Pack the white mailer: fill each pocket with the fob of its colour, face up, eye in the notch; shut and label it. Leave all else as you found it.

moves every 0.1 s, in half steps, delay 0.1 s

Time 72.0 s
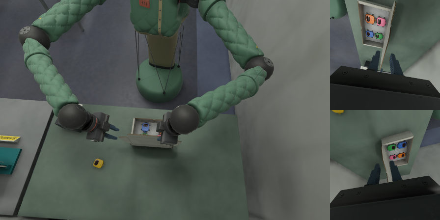C567 R450684293547588496508500600028e351648398 L498669289466594503492500400028e610652366

R517536498500498500500 L481536503500498500500
R524546496 L479546501
R522542495500498500500 L481538501498498499500
R515530498 L484528504
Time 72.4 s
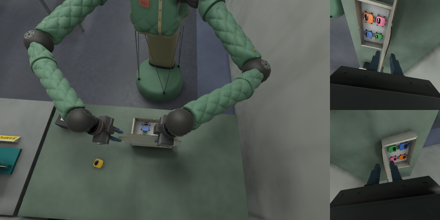C567 R454692292546589497507500600028e353652397 L495677289466594503493500400028e609656366

R508514502498500499472 L491514504500498500472
R503504503 L495504505
hold
hold
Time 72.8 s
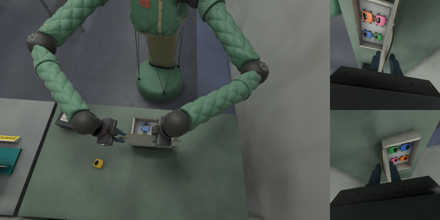C567 R456696291547588496507500600013e355654396 L493681289466594502494500400015e608658366

hold
hold
L499498502498500499500
L499498504490500499500
L499498504477500500500
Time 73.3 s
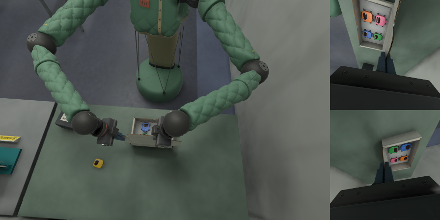C567 R456696291547588497507500600002e355654396 L493681289466594502494500400002e608658366

L500498506465500501500
L500500508454500502500
R499498504 L500500508450500501500e537512524
L500502508450500503500e538514527
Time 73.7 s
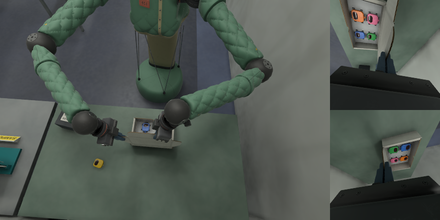C567 R456696291546588496507501600002e355654396 L493681290464591479494476403002e615659370

L500502508450500503500
L500502506450500503500
L498504506450500503500
L498504506450500503500
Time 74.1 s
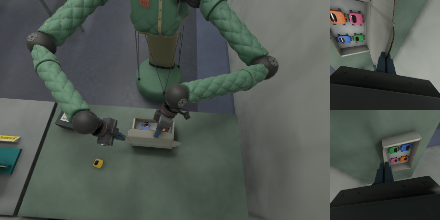C567 R456696291546589496507501600002e355654396 L493681291462573444495438422002e627664378

L498504506450500503500
L499504504450500503500
L499504504450500503500
L499504504452498502500
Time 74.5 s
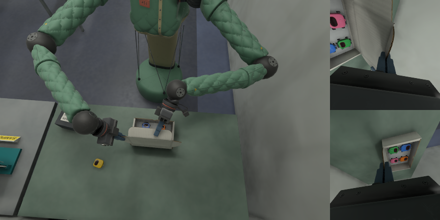C567 R456696291546589496507501600002e355654396 L493682292460550423497415447002e631670383

L499504504450498503500e498562522
L499504502450498503500
L499504502450498501500
L499504502450498501500
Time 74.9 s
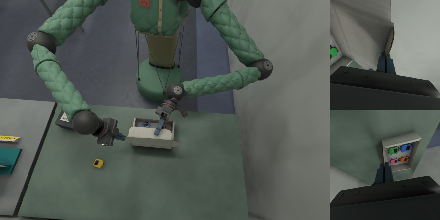C567 R456696291545589496507501600002e356654396 L493684293459518410499402481002e633683389

L498504499450498503500
L498504499451498504500
L500502500460498502500
L500502500471498501500e477546510
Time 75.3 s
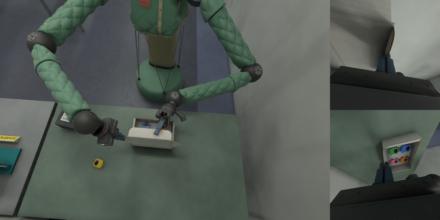C567 R456696291545589496507501600002e356654396 L493685293459483410501402518002e630700396

L500500500485498502500
hold
hold
L499498502500498500514
hold
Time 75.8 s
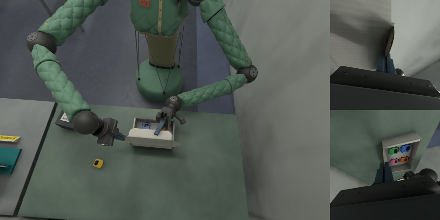C567 R456696291545589496507501600002e356654396 L493686293459471413502405531002e628705398

hold
hold
L500498506
L511502528510500501500
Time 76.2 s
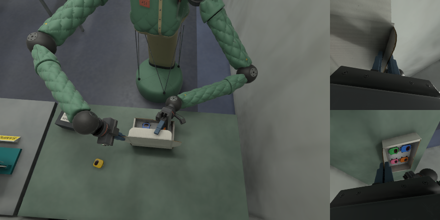C567 R456696291545589496507501600002e356654396 L494686293460471413502405531016e628705399

L524504552523500500512
L537504555533502498500
L544504545542508499500
L549506527546510498500e563408512
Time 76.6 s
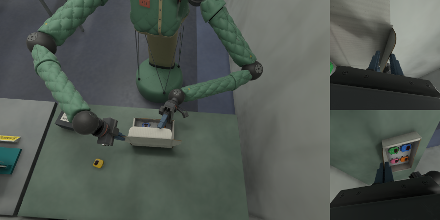C567 R456696291545589496507501600002e355654396 L498687301459484410502401516029e636699402

L546504514548512498500e556398507
L543500501548512498500
L541498494548512498500
L535494486546510498500
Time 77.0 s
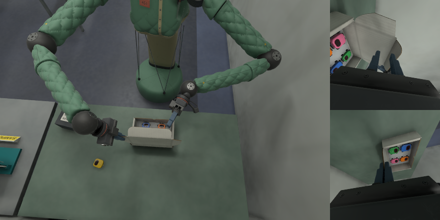C567 R456696291546589496507501600002e355654396 L509689304452516414500402481028e650678405

L530492481546508500500
L527488474546508500500
L526486472546508498500
L522484471546506498500
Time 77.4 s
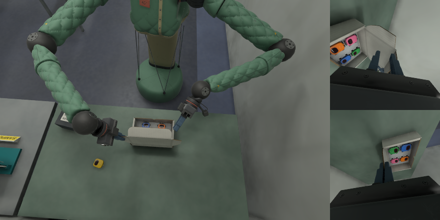C567 R456696291546589496507500600002e355654396 L516688300447543428498414450028e654661405

L519482468548504498500
L517480467550504499500
L512480470549502496500
L510484476551500495500
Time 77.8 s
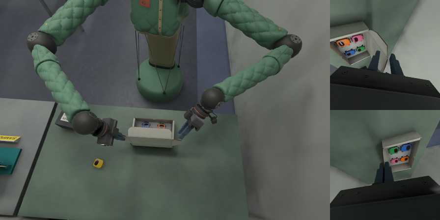C567 R456696291546589496507500600002e355654396 L521684292445566449494436423028e651651399

L507486481551500495500e447488443
L505490489549500494500e443488442
L501498496550498492500e439490441
Re512504493 L495510503546496491500
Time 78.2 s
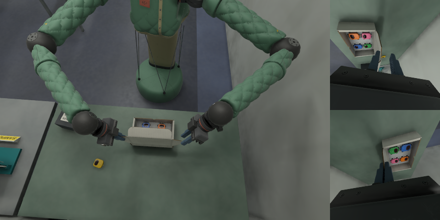C567 R456696291546589497507500600002e355654396 L523682287448582478492470405028e642647389

L488520505537496491500
L481534508527498493500
L473548507
L472550505
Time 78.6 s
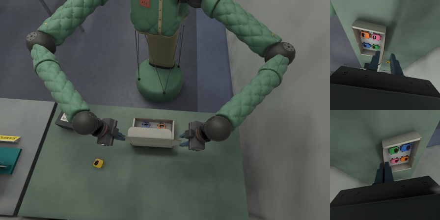C567 R456696291546589496507500600002e355653396 L521687287453588502493498400028e633646381

L478534505
L487518503500500500472
hold
hold
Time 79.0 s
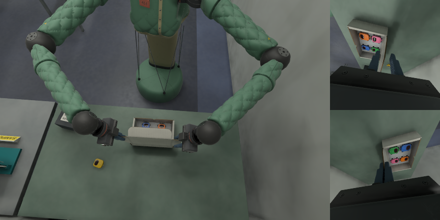C567 R456696291546589496507500600002e355653396 L517696287453588503493500400028e630650379

hold
hold
hold
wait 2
R499496504501510498500 L498496506500488500500
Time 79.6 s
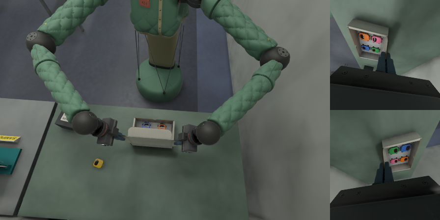C567 R456696291546589496507500600002e355653396 L517696287453588503493500400002e630650379

R500496508501524498500 L498496508500474500500
R501496511498540499500 L499496510498460499500
R501496513498550499500 L497496512498450499500e512496509
R501498513496554499500 L496496514498446499500e512490509
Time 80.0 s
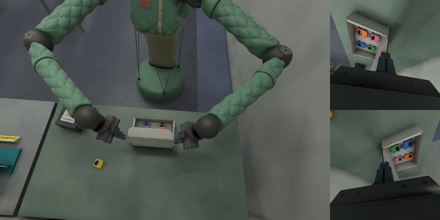C567 R456696293544589486529501596002e352653398 L517696289453588492516499401002e633649381

R503498511496554499500 L495498513498446501500e509490506
R503498511496554499500 L495498513498446501500e503498503
R505498514494554498500 L495498513498446501500e500502500
R505498514492554498500 L494498515495446503500e497500497
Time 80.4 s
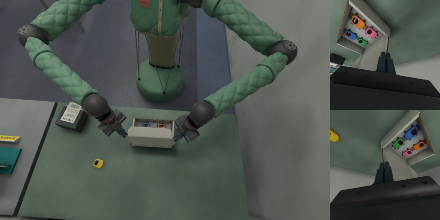C567 R457696295535588467565502576002e347650401 L516696291460587471554497416002e638647385

R505500514490554497500 L493500517495446503500e490502491
R507500514490554497500 L492498516493446504500
R507502514488552497500 L492500516492448506500
R507502514485550496500 L492502516490450506500
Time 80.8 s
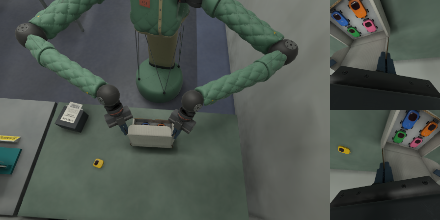C567 R459696298520584450590504544002e346647402 L515696294473583451583495445002e639646386

R506504516483550495500e520518487 L491502518488450507500
R506504518479546494500e522522485 L493504519485452510500
R507506520475544493500e522534487 L494504521482456512500e477524484
R505510520473538493500e521546491 L496508524478462513500
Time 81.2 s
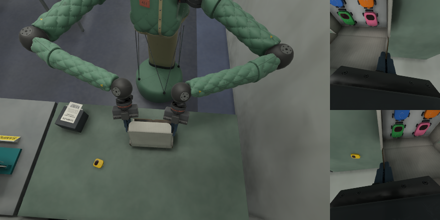C567 R461697301504576436600503509002e349650400 L513698298488575435598496478002e636650383

R503512521469532494500e516548496 L496508524474468512500
R500518525464522495500e508548502 L497514526470480511500
R499520527461514498500 L499516527467488508500
R499522527460506502500 L501518527465494505500
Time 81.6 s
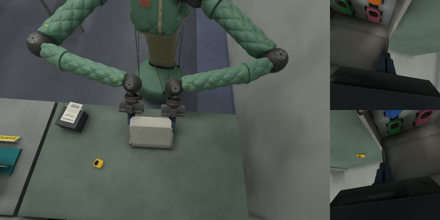C567 R462700306493559420599497489002e351658400 L512701302497558419600502498002e634656383

R498524524462502504500 L502522525464498503500
R496524522462502504500e501548511 L502524523462500502500
R497524520462502502500e503550511 L500524523464500503500
R496522515468502502500e506542508 L501520519470500503500
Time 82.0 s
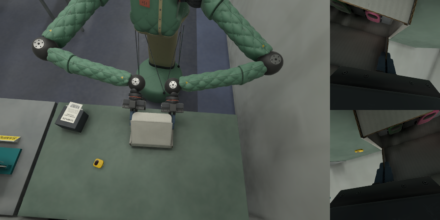C567 R463705311492534406599495489002e349668403 L513705307498533406600504499002e635666386

R495516511477502502500 L501514513479500503500
R497508505 L500508508489502501500
hold
hold
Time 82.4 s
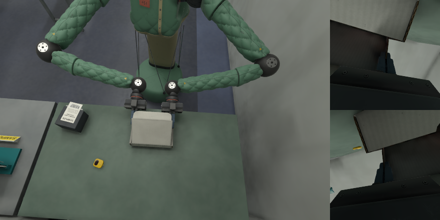C567 R463708313492521403599495490002e349674404 L513708309497520402600505498002e635671387

hold
R496498499499502502514
hold
hold
R498498501500502500500
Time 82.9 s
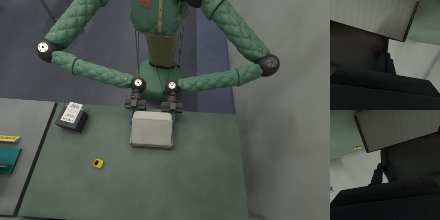C567 R462708312491520403599495490016e350674404 L513708309497520402600505498002e635671387

R500496516
R503490544
R504482569500500506508e493498504
R504478586502498517500e492482500
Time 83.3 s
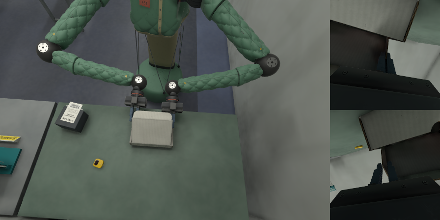C567 R463707321490521403599497489024e348674405 L513708309497520402600505498002e635671387

R503478582503492536516e493462494
R500482562503488559500e498438483
R502484540505486576500e512418470
R505484520506486580500e526410463
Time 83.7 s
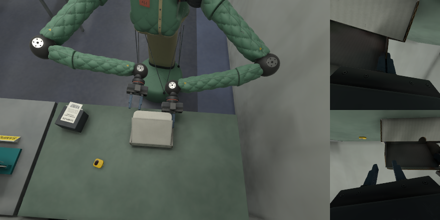C567 R464703334491519402596529496040e347666404 L513708309497520402600505498002e636671388

R508482508506486580500e532408463
R509484504504486578500e538404465
R509482504504484580500e544400466 Le497502497
R509480504506486580500e549398470
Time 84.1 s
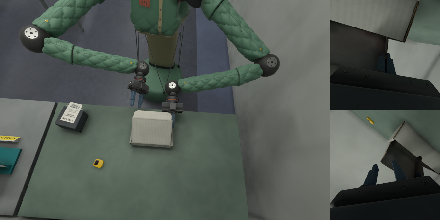C567 R466700336491516402562578507040e354646396 L513708309497520402600505498002e636671388

R509484504506488578510e555406473
R512482501506486580500e562400475
R513486499504488580500e573402476
R514486495504490578500
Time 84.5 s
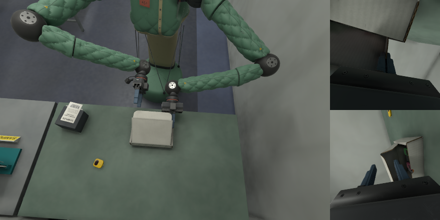C567 R468697336492514401505599514050e366623390 L513708309497520402600505498002e635671387

R514488493506490580500e557442486
R515486491504490580500e542468490
R513488491504490580500e536480491
R515488490504490580500e525490492
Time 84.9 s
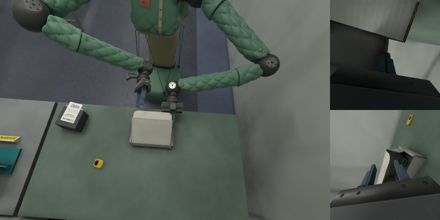C567 R472695334491512401447583515050e379608387 L513708309497520402600505498002e635671387

R517488490504490580500e525496492
R517488490504490580500e520498493
R519490484503490575500e519502492
R521496475503490567500e527506491
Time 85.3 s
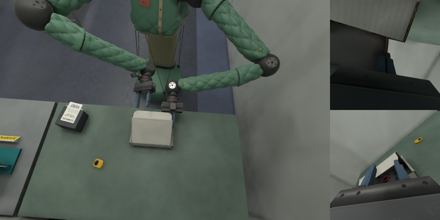C567 R476693331492510401408538511050e384605386 L513708309497520402600505498002e635671387

R520502470502492554500e517516490
R516508469500496539500e509532488
R510514478500498523500e499542489
R503518488e492546492
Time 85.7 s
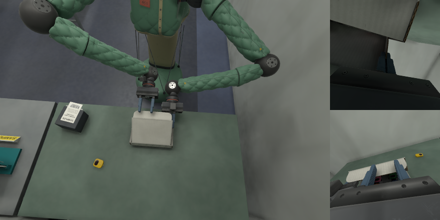C567 R480695324493508401400502507050e388607384 L513708309497520402600505498002e635671387

R498516499e493538494
R498506501e495522497
Re499514498
hold
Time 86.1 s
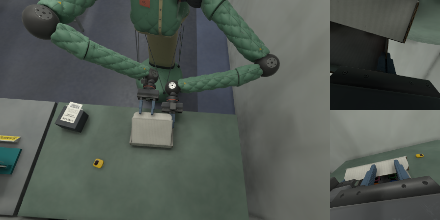C567 R480697323494508401400500506050e386613383 L513708309497519402600505498002e635672387

hold
L499498502502500501516
hold
hold
hold
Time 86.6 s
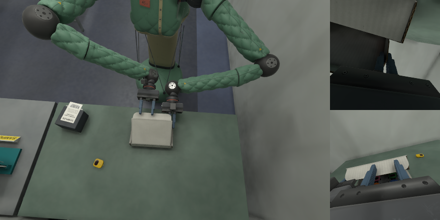C567 R480697323494508401400500506050e386613383 L513709309497520402600505498018e635672387

L501492521
L504486549e507494506
L514480564504502493500
L527476561507506481503
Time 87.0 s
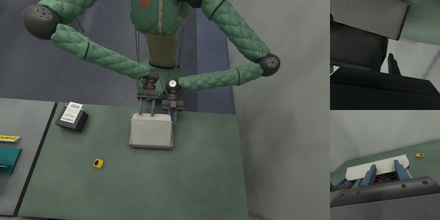C567 R480697323494508401400500506050e386613383 L514707315497521402600504498018e638670390

L542478538512512464503
L551480501517518444503e546438531
L548482473517524434540e534426521
L532484465517530434500
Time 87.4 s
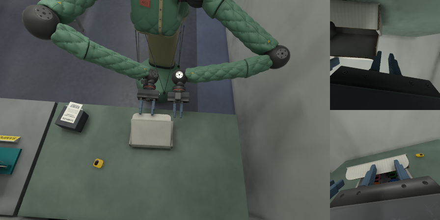C567 R480697323493508401400500507050e386613383 L522703321495530405597479488021e646662395

L516486463519534435500
L503486464519538435500
L496486462518540439500
L492488461518542439500e485442478
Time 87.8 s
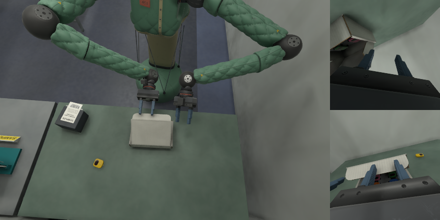C567 R480697323493509401400500507050e386613383 L527701313490546411570440461059e650648397

Re505506497 L492486461518542441500e475440471
L491486463518542441500e467442467
L489488464518544439500
L487490463518546441500
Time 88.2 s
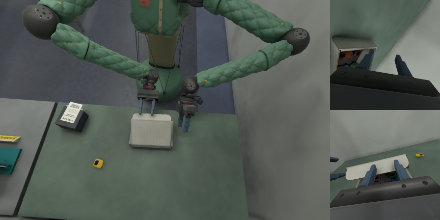C567 R480697323493509401400500507050e386613383 L525699304488562422522425437059e646636392

L480494466517548442531
L473498468516552446500
L466504472517554451500e434454452
L457510476519558453500e426452450
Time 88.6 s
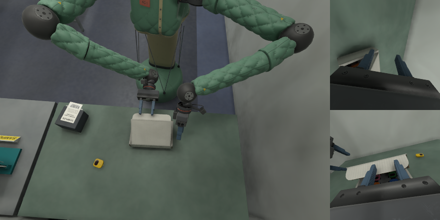C567 R480698323493509401400500507050e386613383 L521699296492575435467436430061e636624384

L449514480518560455500
L445516481519562459500
L440520484520562462500
L436524485520564462500
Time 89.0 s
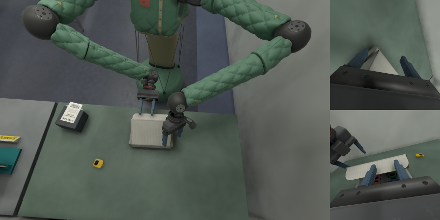C567 R480697323493509401400500507050e386613383 L510703290493588452418468453090e617613372

L429530487519562466500e397500444
L420536489518560470500e389510444
L422544492514552477500e397522450
L436548493508536486500e419532462
